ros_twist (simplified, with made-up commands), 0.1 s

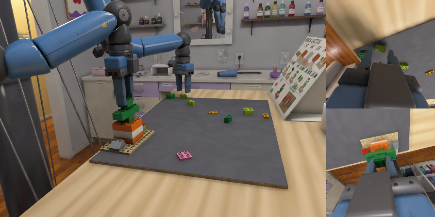R 259 -9 140, 0 0 -100, -22 -98 0, 30. L 373 487 54, 0 0 -100, 76 -65 0, 45. Base. Camera 497 -671 321, -18 94 -29, 98 18 -5

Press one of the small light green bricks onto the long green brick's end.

right_twist: {linear: {x: 0.000, y: 0.000, z: 0.000}, angular: {x: 0.00, y: 0.00, z: 0.00}}
right_gripper: {position: 0.000}
left_twist: {linear: {x: 0.000, y: 0.000, z: 0.000}, angular: {x: 0.00, y: 0.00, z: 0.00}}
left_gripper: {position: 0.045}
cmd_vel: {linear: {x: 0.000, y: 0.000}, angular: {z: 0.00}}
